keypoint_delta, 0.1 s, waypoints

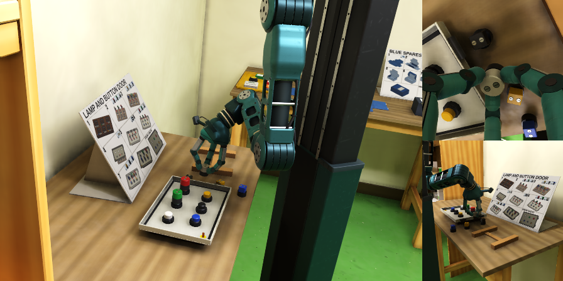R 39 623 1162, -21 97 -9, 92 23 30, 20, tips 0 -18 151, 16 9 152, -16 9 152. Base. Camera 696, 4 42 91, 100 -9 0

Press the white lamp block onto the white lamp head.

R488468471507502549474491553t500523486i469482476m531482476 B500500500
